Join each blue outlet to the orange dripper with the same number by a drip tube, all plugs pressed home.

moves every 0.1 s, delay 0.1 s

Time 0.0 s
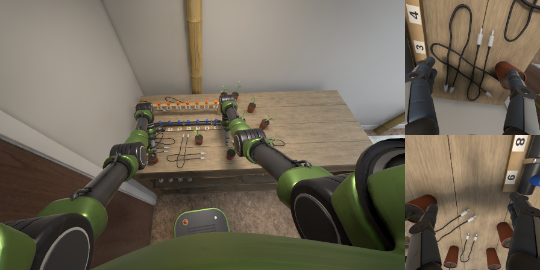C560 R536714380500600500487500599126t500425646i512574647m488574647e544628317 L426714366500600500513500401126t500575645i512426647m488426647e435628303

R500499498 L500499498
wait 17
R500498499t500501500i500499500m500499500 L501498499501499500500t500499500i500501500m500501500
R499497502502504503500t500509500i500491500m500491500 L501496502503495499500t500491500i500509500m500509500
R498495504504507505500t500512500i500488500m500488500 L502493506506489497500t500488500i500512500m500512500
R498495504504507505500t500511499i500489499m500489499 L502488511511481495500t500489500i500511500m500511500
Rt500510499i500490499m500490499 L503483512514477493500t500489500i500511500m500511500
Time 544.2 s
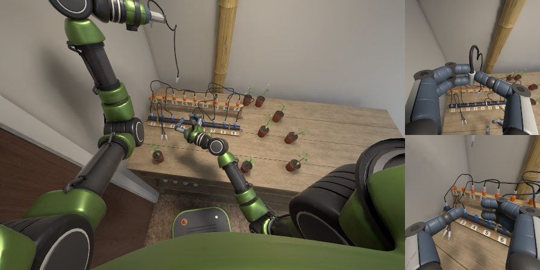C560 R480652366464517592593500537027t500477629i512522631m488521631e556655245 L458558396519546587597506476005t500511628i512489630m488488630e435610318

L477498514
L477499514
L478499513
L480500512
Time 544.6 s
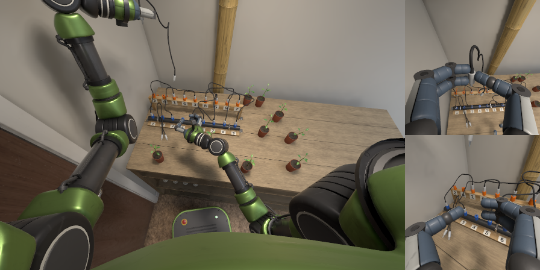C560 R480652366464517592593500537027t500477629i512522631m488521631e556655245 L450558402519546587597506476005t500511628i512489630m488488630e430608319

L482499511
L488499507
hold
L499499499
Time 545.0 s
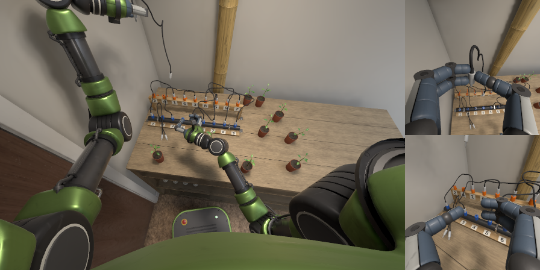C560 R480652366464517592593500537027t500477629i512522631m488521631e556655245 L444558406519546587597506476005t500511628i512489630m488488630e426605319

hold
hold
hold
hold
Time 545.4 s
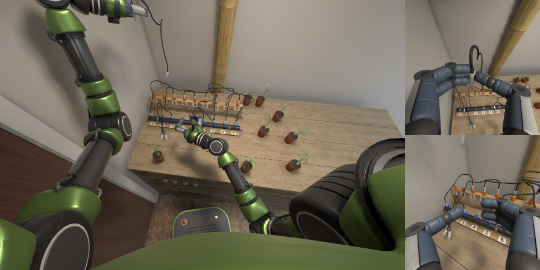C560 R480652366464517592593500537027t500477629i512522631m488521631e556655245 L444558406519546587597506476005t500511628i512489630m488488630e426605319

hold
hold
hold
hold
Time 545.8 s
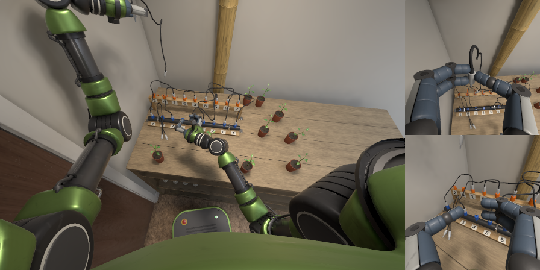C560 R480652366464517592593500537027t500477629i512522631m488521631e556655245 L444558406519546587597506476005t500511628i512489630m488488630e426605319

hold
hold
hold
hold
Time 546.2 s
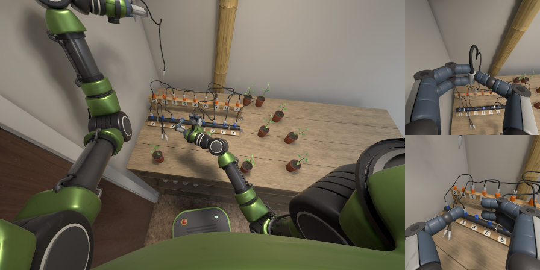C560 R480652366464517592593500537027t500477629i512522631m488521631e556655245 L444558406519546587597506476005t500511628i512489630m488488630e426605319

hold
hold
hold
hold
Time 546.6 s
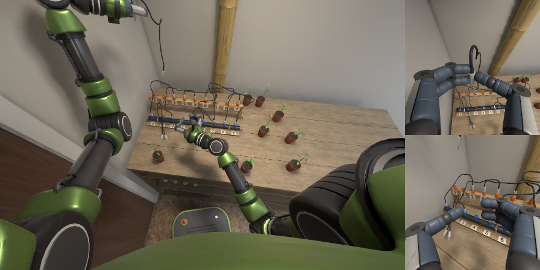C560 R480652366464517592593500537027t500477629i512522631m488521631e556655245 L444558406519546587597506476005t500511628i512489630m488488630e426605319

hold
hold
hold
hold
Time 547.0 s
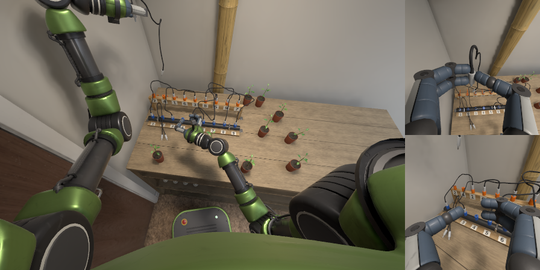C560 R480652366464517592593500537027t500477629i512522631m488521631e556655245 L444558406519546587597506476005t500511628i512489630m488488630e426605319

hold
hold
hold
hold
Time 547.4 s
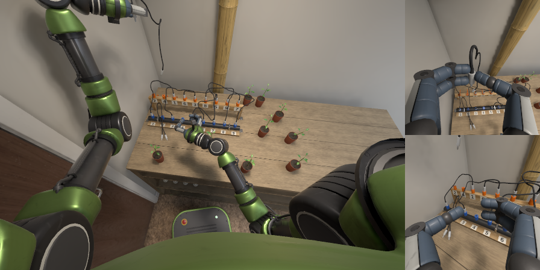C560 R480652366464517592593500537027t500477629i512522631m488521631e556655245 L444558406519546587597506476005t500511628i512489630m488488630e426605319

hold
L503499500500501500500
L505499501500503500500
L509500503500507500500
L511500505500509501500
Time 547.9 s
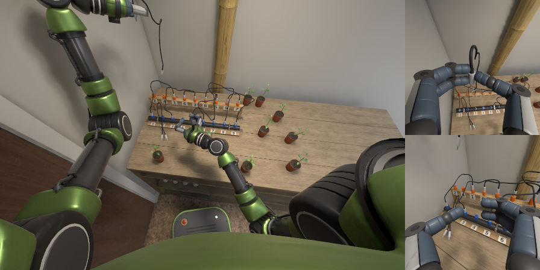C560 R480652366464517592593500537027t500477629i512522631m488521631e556655245 L445558407521546586596506474005t500511628i512489630m488488630e426605319

L514500506500511501500
L515500507500512501500
L516500506500513500500
L516499506500514500500
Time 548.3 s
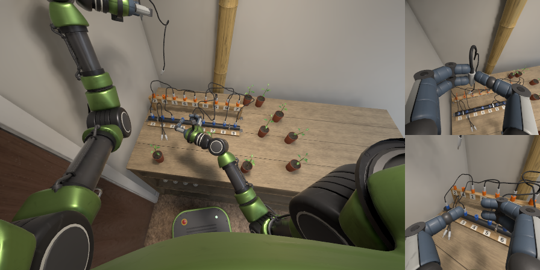C560 R480652366464517592593500537027t500477629i512522631m488521631e556655245 L450558409532546583592507461005t500511628i512489630m488488630e426602321

L516498505500514500500
L516498504500513500500
L517498503500514499500
L517498502500514498500
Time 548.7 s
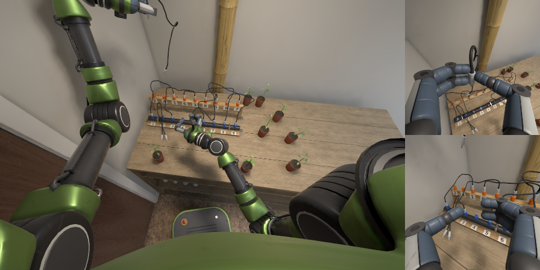C560 R480652366464517592593500537027t500477629i512522631m488521631e556655245 L456558411545546576584507446005t500511628i512489630m488488630e426597323

L512498501501510498500
L506498500
L502499499
hold
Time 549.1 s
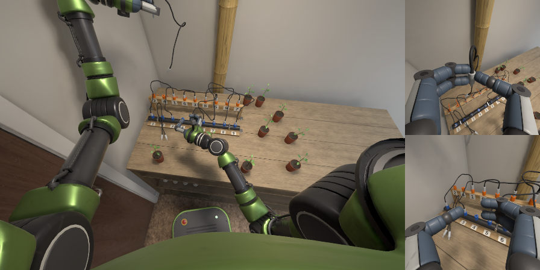C560 R480652366464517592593500537027t500477629i512522631m488521631e556655245 L460558412554545571578506437005t500511628i512489630m488488630e427594324

hold
hold
hold
hold
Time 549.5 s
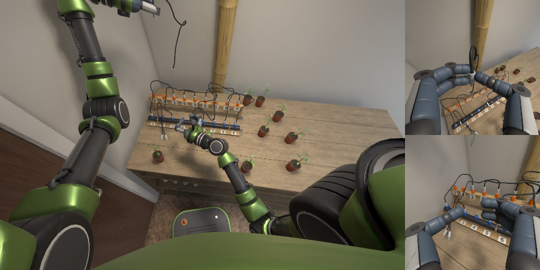C560 R480652366464517592593500537027t500477629i512522631m488521631e556655245 L460558412554545571578506437005t500511628i512489630m488488630e427594325

hold
hold
hold
hold
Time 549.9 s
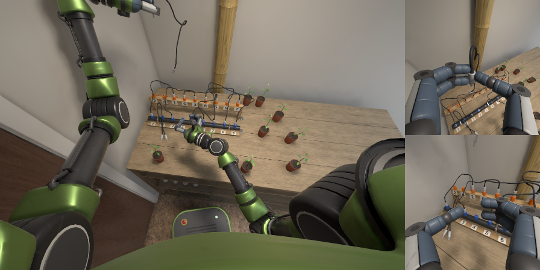C560 R480652366464517592593500537027t500477629i512522631m488521631e556655245 L460558412554545571578506437005t500511628i512489630m488488630e427594325

hold
hold
hold
hold
